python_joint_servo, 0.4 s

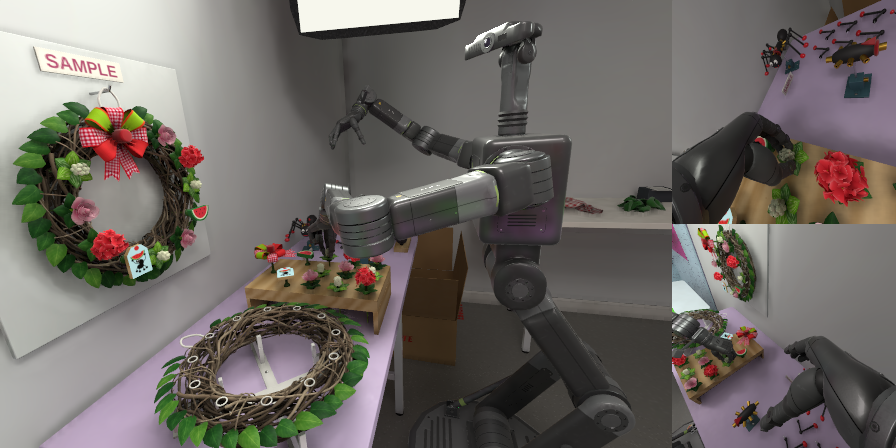R joints 106 53 -66 68 -66 91 -171, 501 -292 376, -21 43 -88, 90 43 0, 96, tips 15 -12 123, 21 106 124, 4 106 125, -13 107 122, -28 104 102. L joints 80 34 -85 100 67 -56 25, 499 35 50, 0 0 -100, -70 71 0, 14, tips 15 -31 124, 24 -59 126, 6 -60 126, -10 -41 60, -21 -40 55. Torso joints 364. Base. Camera 170 911 404, 31 -91 -27, -95 -30 -7
right.servo_j([1.846, 0.932, -1.148, 1.186, -1.151, 1.583, -2.981])
right.gripper.move(0.096)
right.move_thumb(0.015, -0.012, 0.123)
right.move_index(0.021, 0.106, 0.124)
right.move_middle(0.004, 0.106, 0.125)
right.move_ring(-0.013, 0.107, 0.122)
right.move_little(-0.028, 0.104, 0.102)
left.servo_j([1.398, 0.589, -1.490, 1.742, 1.165, -0.973, 0.434])
left.gripper.move(0.014)
left.move_thumb(0.015, -0.031, 0.124)
left.move_index(0.024, -0.059, 0.126)
left.move_middle(0.006, -0.060, 0.126)
left.move_ring(-0.010, -0.041, 0.060)
left.move_little(-0.021, -0.040, 0.055)
torso.move(0.364)
base.move(0.000, 0.000, 0.000)

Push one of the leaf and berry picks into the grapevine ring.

left.servo_j([1.577, 0.606, -1.412, 1.743, 1.349, -1.124, 0.415])
left.gripper.move(0.000)
left.move_thumb(0.015, -0.037, 0.123)
left.move_index(0.023, -0.055, 0.124)
left.move_middle(0.006, -0.057, 0.125)
left.move_ring(-0.010, -0.042, 0.059)
left.move_little(-0.021, -0.041, 0.054)
